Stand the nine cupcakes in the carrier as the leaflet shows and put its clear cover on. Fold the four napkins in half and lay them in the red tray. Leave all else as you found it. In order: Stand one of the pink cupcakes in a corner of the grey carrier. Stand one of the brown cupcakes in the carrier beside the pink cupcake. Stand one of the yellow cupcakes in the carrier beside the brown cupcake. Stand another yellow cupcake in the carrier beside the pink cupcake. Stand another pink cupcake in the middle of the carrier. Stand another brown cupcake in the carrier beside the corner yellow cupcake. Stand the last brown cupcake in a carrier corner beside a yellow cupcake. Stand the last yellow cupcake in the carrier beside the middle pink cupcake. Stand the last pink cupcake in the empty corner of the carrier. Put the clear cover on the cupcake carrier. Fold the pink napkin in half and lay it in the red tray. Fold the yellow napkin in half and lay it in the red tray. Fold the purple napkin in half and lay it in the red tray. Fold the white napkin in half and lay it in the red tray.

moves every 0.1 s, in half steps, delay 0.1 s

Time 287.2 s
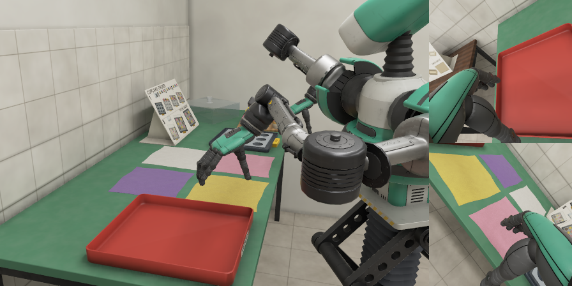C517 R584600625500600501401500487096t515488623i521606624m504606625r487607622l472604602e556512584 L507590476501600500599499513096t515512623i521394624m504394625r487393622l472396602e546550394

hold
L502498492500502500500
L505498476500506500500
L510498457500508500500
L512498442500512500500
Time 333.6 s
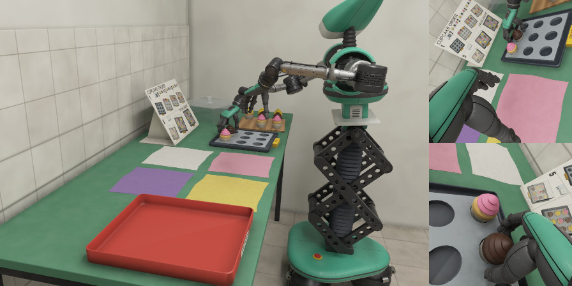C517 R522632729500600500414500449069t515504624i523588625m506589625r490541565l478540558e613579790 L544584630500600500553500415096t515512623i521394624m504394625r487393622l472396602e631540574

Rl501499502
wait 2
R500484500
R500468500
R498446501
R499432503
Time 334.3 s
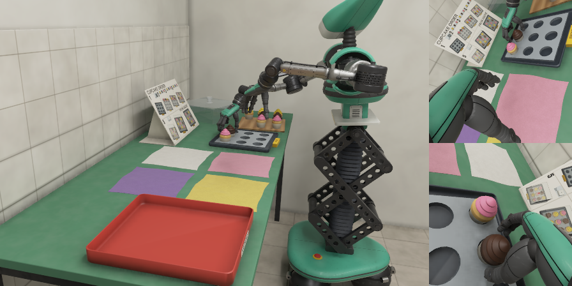C517 R522628729500600500414500449069t515504624i523588625m506589625r491541566l479539560e612578790 L544584630500600500553500415096t515512623i521394624m504394625r487393622l472396602e631540574

R505420516
R513424534
R523448563
R531474589
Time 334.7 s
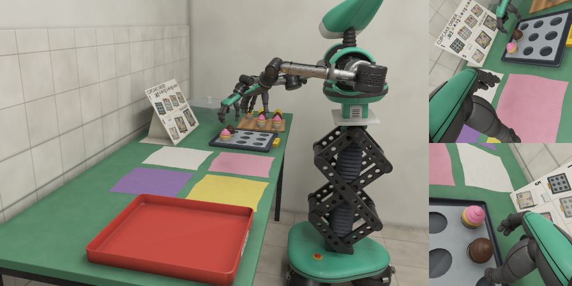C517 R523615732499600500414500449069t515504624i523589625m506589625r491541566l479539560e613574794 L544584630500600501553500415096t515512623i521394624m504394625r487393622l472396602e631540574

R535492604e554488565
R536498606e560486562
R535500604e561486557
R535500604e560486551
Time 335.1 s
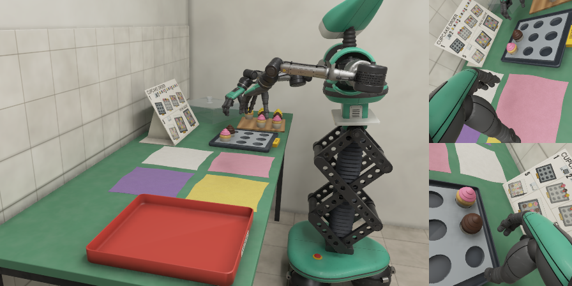C517 R531612753499600500414499449069t515504624i523589625m506589625r491541566l479539560e626571809 L544584630500600501553500415096t515512623i521394624m504394625r487393622l472396602e631540574

R535500604
R536500606
R536500606
R536500606
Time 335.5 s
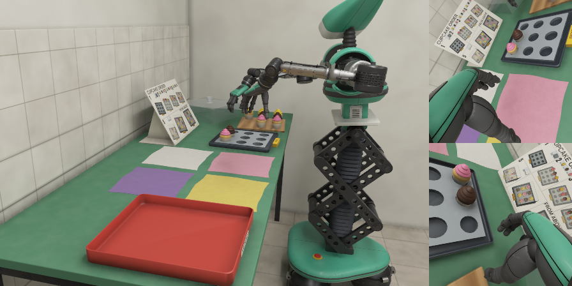C517 R538612774500600500414500449069t515504624i523589625m506589625r491541566l479539560e639568818 L544584630500600501553500415096t515512623i521394624m504394625r487393622l472396602e631540574

R534498605
R535500604
R535500604
R536498606
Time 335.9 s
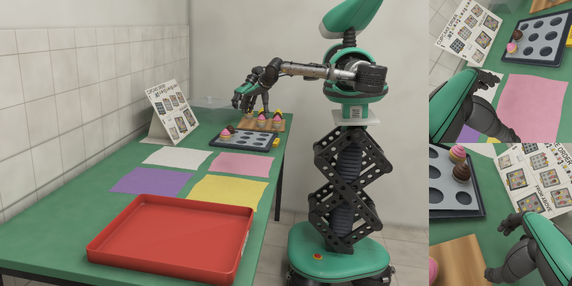C517 R544612793500600500414499449069t515504624i523589625m506589625r491541566l479539560e647565822 L544584630500600501553500415096t515512623i521394624m504394625r487393622l472396602e631540574

R536500606
R535500604e529478511
R534504603502500499500
R531510597
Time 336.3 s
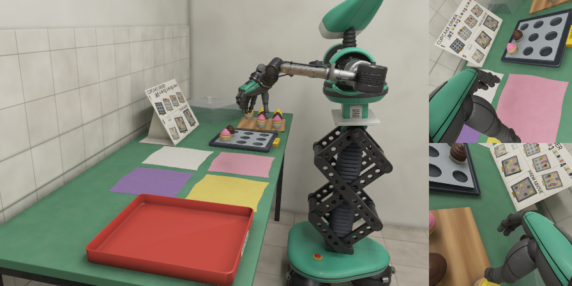C517 R552612817500600499414499449069t515504624i523589625m506589625r491541566l479539560e656560825 L544584630500600501553500415096t515512623i521394624m504394625r487393622l472396602e631539574

R526534573
R516554544
R506568518
R501566506
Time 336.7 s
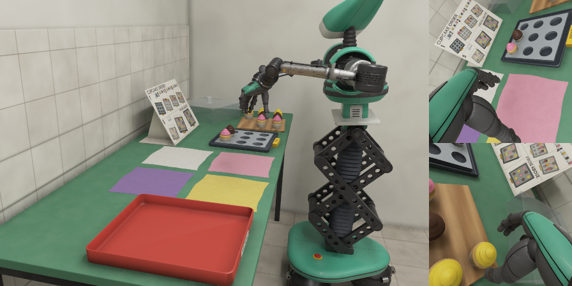C517 R556618829500600500414500449069t515504624i523589625m506589625r491541566l479539560e657561825 L544584630500600500553500415096t515512623i521394624m504394625r487393622l472396602e631539574

R500556500
R500542500
R500522500
hold
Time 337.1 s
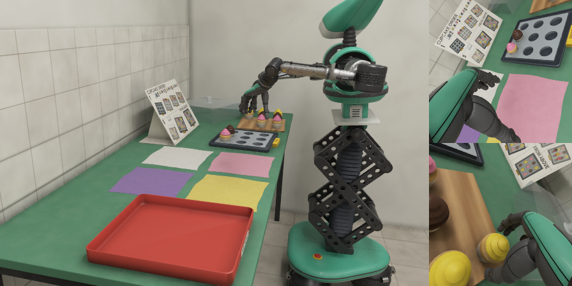C517 R557629830500600500414500449069t515504624i523589625m506589625r491541566l479539560e655565823 L544584630500600500553500415096t515512623i521394624m504394625r487393622l472396602e631539574

hold
hold
Rt500506500i500494500m500495500
hold
Ri500494500m500495500
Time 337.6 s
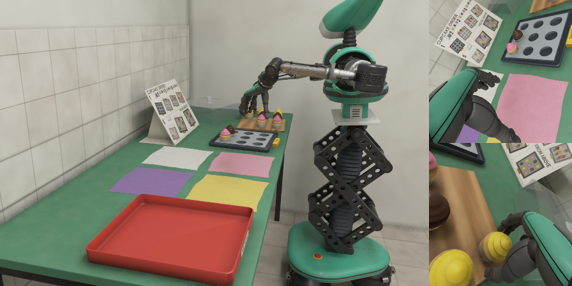C517 R557630830500600500414500449062t515508624i523584625m506585625r491541566l479539560e655566823 L544584630500600500553500415096t515512623i521394624m504394625r487393622l472396602e631539574

Rt500505500i500495500m500495500
Rt500505500i500495500m500495500
Ri501495500m500495500
Rt500504500i500495500m500495500
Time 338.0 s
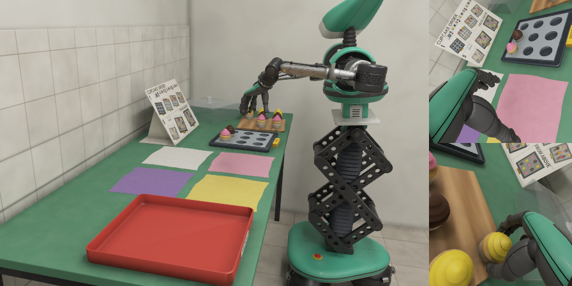C517 R557630830500600500414500449053t515512624i523580625m506580625r491541566l479539560e655566823 L544584630500600500553500415096t515512623i521394624m504394625r487393622l472396602e631539574

Rt500499500i500501500m500495500
Ri500501500m500495500
Rm500499500
Rt500505500i500497500r500500499l500500499
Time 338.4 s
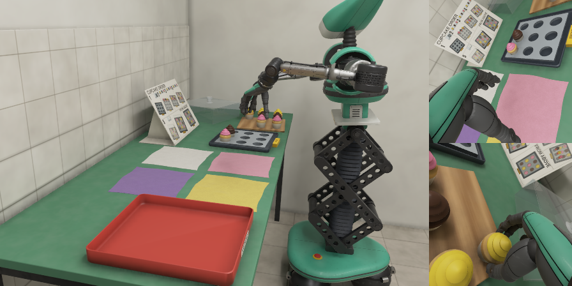C517 R557630830500600500414500449052t515511624i524580625m506576625r491541566l479539560e655566823 L544584630500600500553500415096t515512623i521394624m504394625r487393622l472396602e631539574

Rt500506500r499500497l500500498
Rt500505500m500499500l500500497
Rm500498500r500500497
Rl500501498
